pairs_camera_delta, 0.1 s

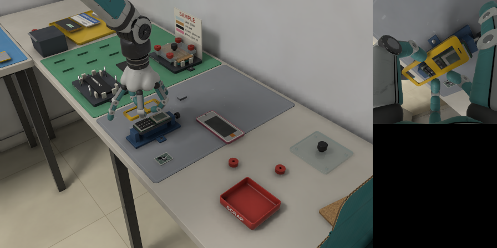R -123 -42 1066, 3 78 63, 61 48 -63, 46, tips 0 -34 134, 97 -31 141, 16 25 133, -17 25 133, -93 -30 143. Camera 706, -3 -78 -62

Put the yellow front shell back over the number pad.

position x=+22 y=+10 z=-10 rotation rx=-0.3 ry=+0.8 rz=-0.2 grip=-15 thumb thumb_x=+0 thumb_y=+9 thumb_z=-5 index index_x=-5 index_y=+1 index_z=+2 middle middle_x=-2 middle_y=-7 middle_z=-3 ring ring_x=+2 ring_y=-7 ring_z=-3 little little_x=+3 little_y=+1 little_z=+1
